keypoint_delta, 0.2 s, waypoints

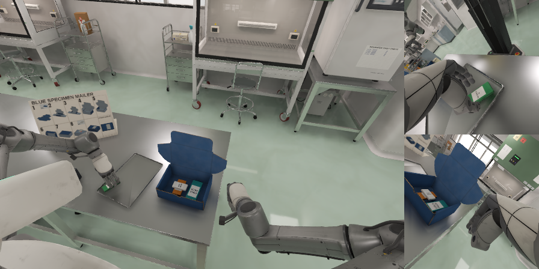R 133 730 423, -2 97 26, -9 -26 96, 0, tips 23 48 87, 19 51 134, 7 47 81, -11 44 72. L -451 851 588, 8 100 2, -70 4 72, 49, tips 13 -18 134, 25 -83 135, 6 -83 135, -11 -84 131. Base. Camera 894, 2 66 75, 100 -3 0

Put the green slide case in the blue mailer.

R500500499t500500501i500501501m500500499r500500500 L500522498503500499496501505t500500500i500500500m500500500r500500500
